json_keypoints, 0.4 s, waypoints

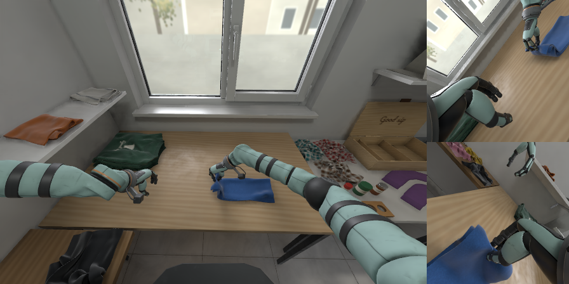R 490 -9 939, 0 8 -100, 3 100 8, 5, tips 11 23 105, 18 41 105, 1 41 107. L 377 236 1052, 0 0 -100, -98 21 0, 36, tips 13 -15 105, 18 -64 105, 3 -64 105. Base. Head 0 40. Camera 86 1 1531, 75 0 -66, 0 -100 0
{"right": {"points": [489.5, -18.6, 1058.1, 489.4, -21.3, 937.5, 490.2, 4.0, 939.6], "thumb": [10.7, 23.1, 105.1], "index": [17.7, 41.1, 105.1], "middle": [1.3, 41.3, 106.6]}, "left": {"points": [376.2, 236.2, 1172.0, 349.1, 242.2, 1051.9, 404.0, 230.2, 1052.1], "thumb": [12.7, -15.3, 104.7], "index": [17.8, -64.0, 105.2], "middle": [3.3, -64.1, 105.2]}, "base": [0.0, 0.0, 0.000], "head": [-0.001, 0.700]}

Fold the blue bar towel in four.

{"right": {"points": [488.5, -60.5, 1088.9, 488.6, -54.5, 968.7, 489.1, -34.7, 971.3], "thumb": [14.7, 46.5, 97.6], "index": [16.1, 27.1, 98.6], "middle": [4.0, 32.6, 101.8]}, "left": {"points": [376.2, 236.3, 1171.9, 349.1, 242.3, 1051.8, 404.0, 230.3, 1052.0], "thumb": [12.7, -14.9, 104.7]}}
